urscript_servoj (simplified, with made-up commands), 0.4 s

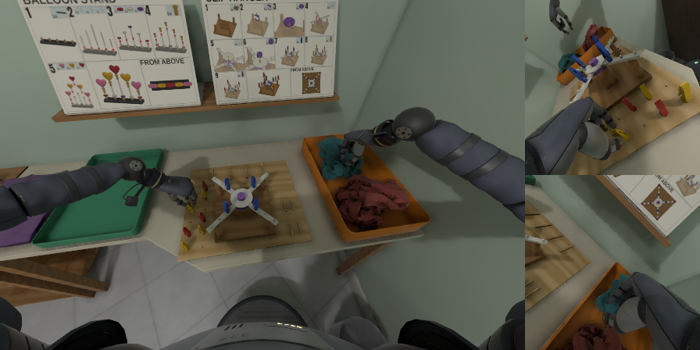R joints 66 64 -62 107 68 -64 23, 563 -287 221, 0 0 -100, 95 32 0, 8, tips 15 31 125, 16 63 126, 6 44 74, -10 40 66, -21 39 60. L joints 74 64 -99 92 121 -49 -73, 483 281 63, 0 0 -100, -14 99 0, 8, tips 15 -31 124, 16 -63 126, 6 -44 74, -10 -40 66, -22 -39 60. Torso joints 707. Base. Head 0 49. Camera 128 0 636, 66 0 -75, 0 -100 0
right: servoj([1.1594, 1.1215, -1.0902, 1.8644, 1.1903, -1.1197, 0.4077])
right: rq_move(235)
right: set_thumb([0.015, 0.031, 0.125])
right: set_index([0.016, 0.063, 0.126])
right: set_middle([0.006, 0.044, 0.074])
right: set_ring([-0.010, 0.040, 0.066])
right: set_little([-0.021, 0.039, 0.060])
left: servoj([1.2951, 1.1151, -1.7259, 1.5988, 2.1078, -0.8604, -1.2760])
left: rq_move(235)
left: set_thumb([0.015, -0.031, 0.124])
left: set_index([0.016, -0.063, 0.126])
left: set_middle([0.006, -0.044, 0.074])
left: set_ring([-0.010, -0.040, 0.066])
left: set_little([-0.022, -0.039, 0.060])
set_torso([0.707])
set_base([0.000, 0.000, 0.0000])
set_head([-0.0001, 0.8533])

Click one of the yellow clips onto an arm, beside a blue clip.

left: servoj([1.2954, 1.1160, -1.7261, 1.5999, 2.1071, -0.8603, -1.2754])
left: rq_move(255)
left: set_thumb([0.015, -0.037, 0.124])
left: set_index([0.016, -0.055, 0.126])
left: set_little([-0.021, -0.039, 0.060])
